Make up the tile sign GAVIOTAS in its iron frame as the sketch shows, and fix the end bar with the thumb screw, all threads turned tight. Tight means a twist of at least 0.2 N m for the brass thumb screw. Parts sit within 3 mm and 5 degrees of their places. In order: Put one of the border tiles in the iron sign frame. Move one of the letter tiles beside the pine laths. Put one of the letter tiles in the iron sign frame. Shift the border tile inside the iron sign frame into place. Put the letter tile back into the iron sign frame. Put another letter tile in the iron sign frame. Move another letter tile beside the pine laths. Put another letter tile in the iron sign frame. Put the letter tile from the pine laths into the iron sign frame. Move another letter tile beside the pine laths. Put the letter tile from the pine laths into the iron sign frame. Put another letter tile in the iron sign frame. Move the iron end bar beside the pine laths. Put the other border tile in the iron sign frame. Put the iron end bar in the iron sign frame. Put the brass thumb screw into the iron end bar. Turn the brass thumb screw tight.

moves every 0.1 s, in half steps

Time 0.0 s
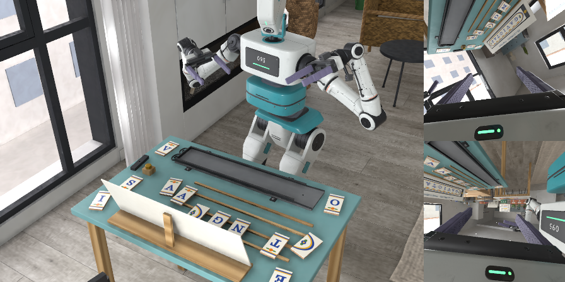C532 R494722740553527420584489552128e464765837 L567693660413528460530466411128e652744681

hold
R500496500 L500496500
R500484500e500484500 L500484500e500484500
R500468500e501468502 L500468500e500468500
R500456500e497456499 L500456500e502456499
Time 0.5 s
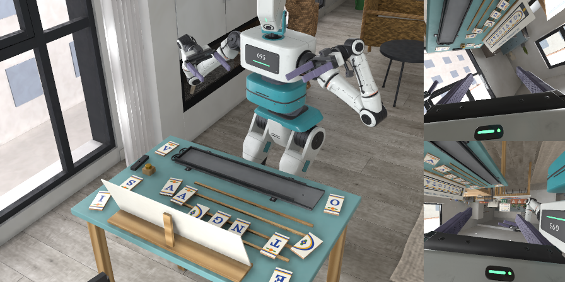C532 R494718740553527420584489552128e464761837 L567689660413528460530466411128e652740681

R500450500e494454496 L500450500e503450497
R500452500e495454498 L500452500e501452497
R500460500e500460500 L500460500e500460500
R500464500e503464501 L500464500e498464501
R500462500e502462499 L500462500e498462501
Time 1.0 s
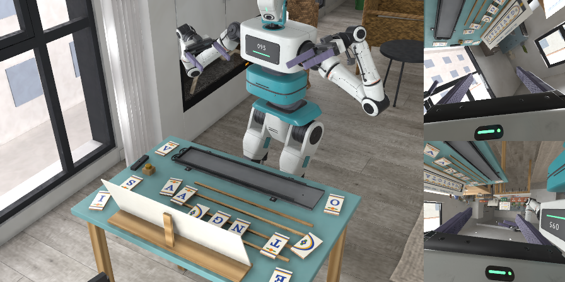C532 R494705740553528420584489552128e463749836 L567677660413528460530466411128e653728680

R500458500e500460500 L500460500e500460500
R500460500e500460500 L500460500e500460500
R500466500e503464503 L500464500e499466503
R500476500e509472505 L500476500e496478506
Re508486503 L500490500
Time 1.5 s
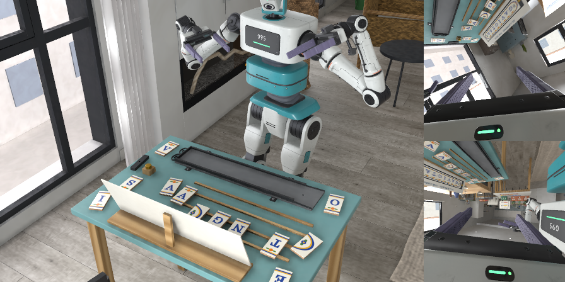C532 R494696740553528420584489552128e464739837 L567667660413528460530466411128e652718681

hold
hold
hold
hold
B501500501
B509500507
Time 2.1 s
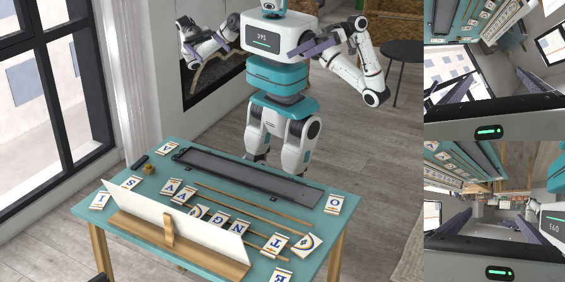C532 R494695740554527420584489553128e464739836 L568667660413528460530466411128e652718681

B523500518
B537501530
R495502493 B548502539
L499502496 B555502544
L502502499 B557502546
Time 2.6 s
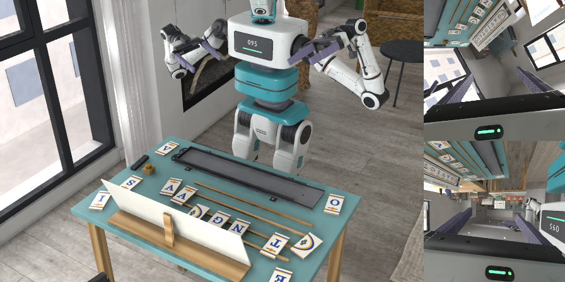C532 R485695712564527428576489563128e445738808 L568667643419528448542466416128e650718676

B554502544
B548502539
L502498502 B538502531
B525501521
B511500509
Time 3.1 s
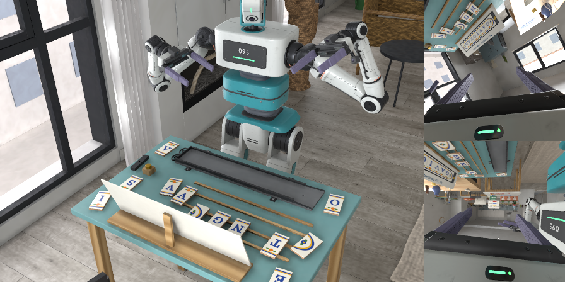C532 R480696686572528437568488572128e427738773 L571667627426529439552466421128e648718670

R501498506 L500498504
hold
hold
hold
hold
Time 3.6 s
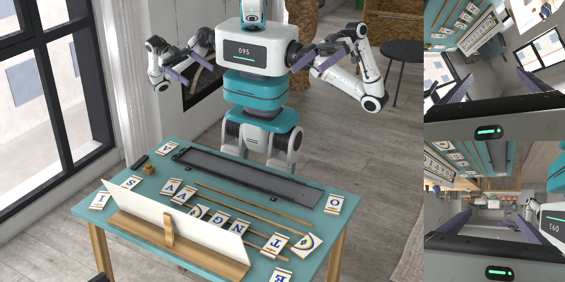C532 R480695687572527436568489572128e427738773 L571667628426528439552466421128e648718670

hold
E499501
E486509
E464521
E448531
E449530
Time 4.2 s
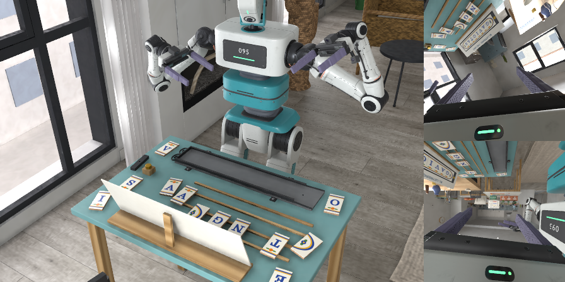C532 R480695687572527436568489572128e426738773 L571667628426528439552466421128e647718670

hold
hold
hold
hold
hold
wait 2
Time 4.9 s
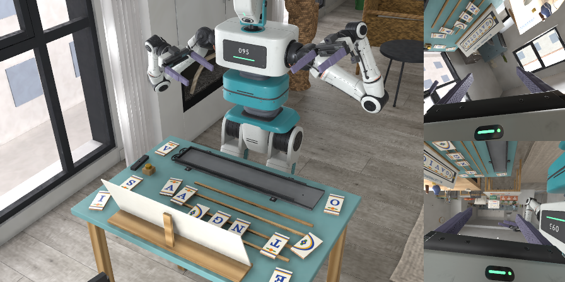C532 R480695687572527436568489572128e426738773 L571667628426528439552466421128e647718670

R497502499504498494460 L490502497505504502460
R493502498508498486460 L479504495512510504460
R490504495511496479460 L464506490521516505460
R487504494517496470460 L453510488529520509460
R483502494520494461474 L440516482540522515469
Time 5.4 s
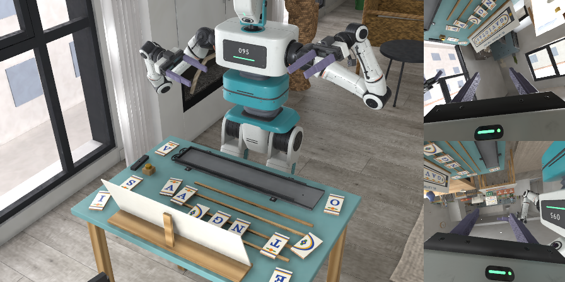C532 R478696686578521440563472572088e428741773 L563669626418534453543481412087e649714669

R482496492521494452500 L428518478547522523500
R481488488520494444500 L421522476550520531500
R478482487518494440500 L420526474553516538500
R475478484516496439500 L427528470555510544500
R471478479515500437500 L436528466555502546500e493526505
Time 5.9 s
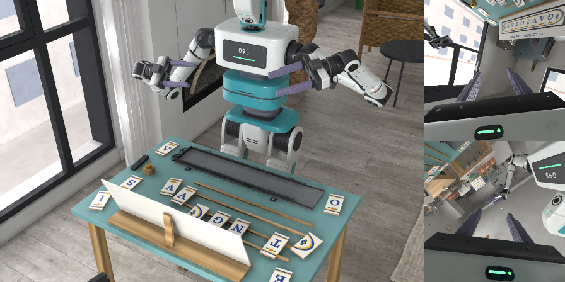C532 R471692682582482446528430565074e438749772 L541676618403518484522542412074e649711668

R463480475517502436500 L446532464556496543500e492530507
R458484473519502437500 L452536462558492541500
R452490469519504437500e549530501 L458540460558490541500
R447498466519506437500e550530503 L461544459560490540500
R442506464522506439500e545522507 L461550459561490537500
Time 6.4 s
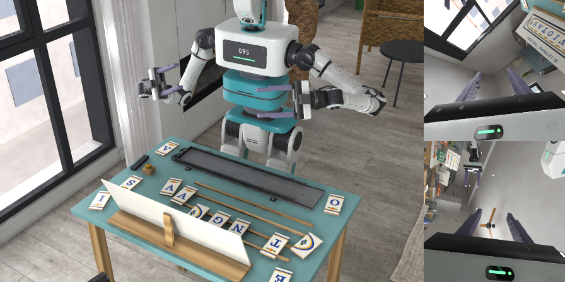C532 R458689674559449437481416551074e451758773 L528687607403491479502587451074e645721669

R439516461525506440500e540516511 L462554461561492533500
R437526457527506441500e535514513 L460558461562492530500
R436536453527506441500 L456562463564492530500
R433546452529508440500 L453568464564492530500
R435554452530508442500 L449570466565494527500
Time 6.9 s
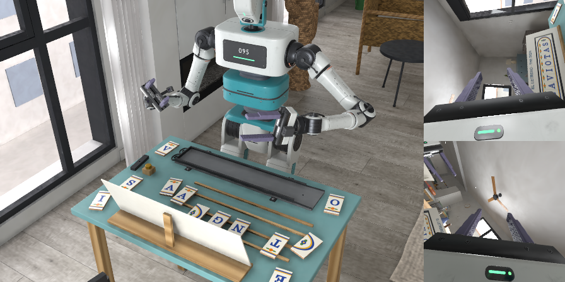C532 R441697662526443422441427534074e460761776 L518703597408481465478598503074e636733668

R437564451530508444500 L445572467565494527500
R436572449530510444500 L441574467565492525500
R440582448532512441500 L436578466567490524500
R442588447532514443500 L436580464566488523500
R442594447532518448500 L433584463565484521500
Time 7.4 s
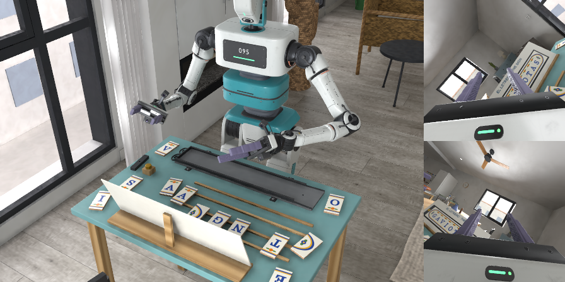C532 R424718648491463407411461524074e456760779 L501725588416487447455570555074e621740662

R443598449533520450500 L432586459566480516500
R444604452534522453500 L434590460566474510500
R446608458539526460500 L437592463565470502500
R449612466544526462500 L441596473564470493500
R452616473549524465500 L447596483563470485500
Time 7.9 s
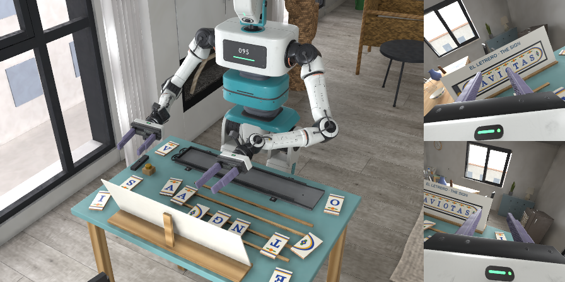C532 R408750635460510409408492539074e440751773 L482753577435525429432522570074e598741654

R460614485554522467500 L454592502563472479500
R471606496557518468500 L460586519561474473500
R484590508555514469500 L469574531558478472500
R493574515548510469500 L475560537554480474500e404460489
R498556522541506472500 L485546535547482476500
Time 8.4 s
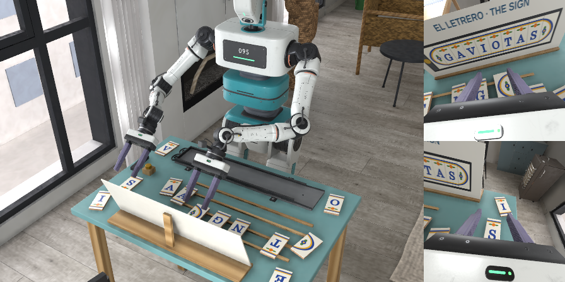C532 R402775636459562433413496550074e430740757 L473774583462573444420504560074e570734649

R501540525535504474500e484468468 L493534533538484482500
R504526522528502479500 L498524529529486487500
R503516518520502484500 L499516522522488490500
R503510514513502489500 L501510515515492494500
R501504508506502493500 L501506508509496497500
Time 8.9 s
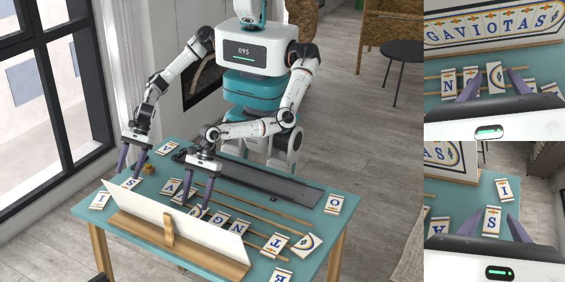C532 R403781641469579448414500551074e427734751 L472779590475588459414500551074e557727650

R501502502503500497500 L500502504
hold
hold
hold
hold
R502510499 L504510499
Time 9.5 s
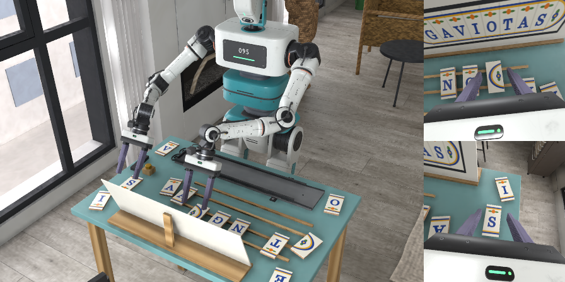C532 R403781641470580448414500551074e427734751 L472779590476588460414500551074e556727650

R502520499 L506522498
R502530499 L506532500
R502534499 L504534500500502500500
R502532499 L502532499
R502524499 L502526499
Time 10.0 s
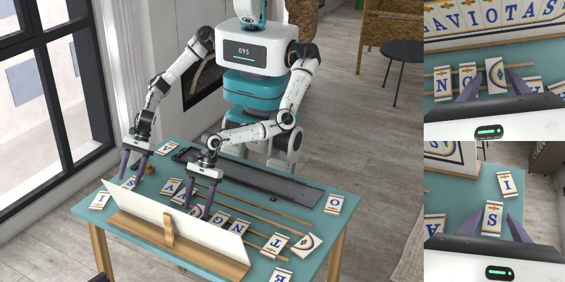C532 R403789641470580449414500551074e429736751 L473787590476588460414500552074e556729651

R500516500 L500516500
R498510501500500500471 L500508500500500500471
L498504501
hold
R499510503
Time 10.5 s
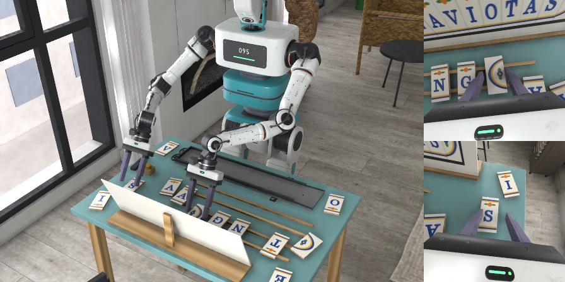C532 R404790640470579447414501551055e429737751 L473790590475588460415500552055e556730652

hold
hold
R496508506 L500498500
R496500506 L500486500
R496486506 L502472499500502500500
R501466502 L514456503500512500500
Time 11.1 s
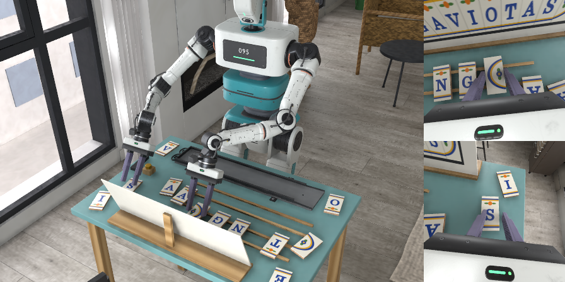C532 R403789641470580448414501551045e429737751 L473787590475588460415500552054e557729651

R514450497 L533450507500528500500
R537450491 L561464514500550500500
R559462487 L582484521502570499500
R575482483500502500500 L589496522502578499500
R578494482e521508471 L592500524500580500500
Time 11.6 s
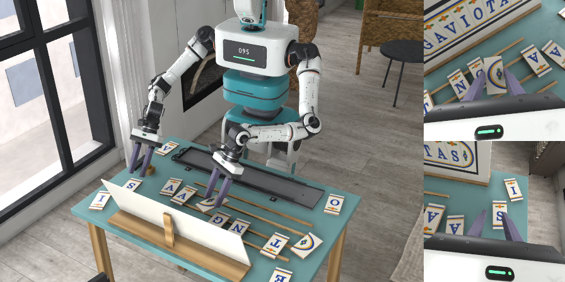C532 R415778638469580448414500552045e430736747 L491779594459588477451500587054e583732645

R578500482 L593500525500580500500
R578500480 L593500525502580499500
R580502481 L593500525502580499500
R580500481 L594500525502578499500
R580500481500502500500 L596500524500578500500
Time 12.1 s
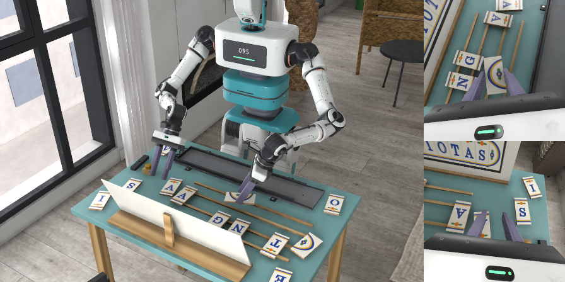C532 R437778633469580448414500552045e439739739 L516779601455589511524500597054e602727644

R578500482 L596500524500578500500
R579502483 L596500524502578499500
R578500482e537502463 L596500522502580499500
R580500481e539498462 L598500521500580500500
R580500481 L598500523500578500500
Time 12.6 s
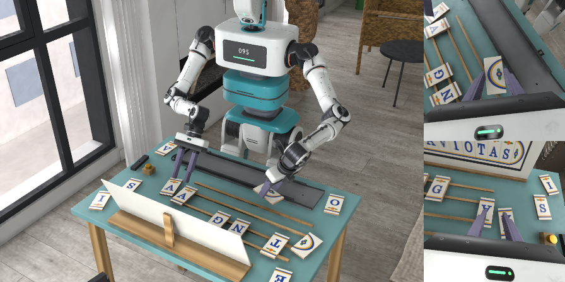C532 R459778628468580449415500553045e450741729 L543779607474588540584500554054e605721641

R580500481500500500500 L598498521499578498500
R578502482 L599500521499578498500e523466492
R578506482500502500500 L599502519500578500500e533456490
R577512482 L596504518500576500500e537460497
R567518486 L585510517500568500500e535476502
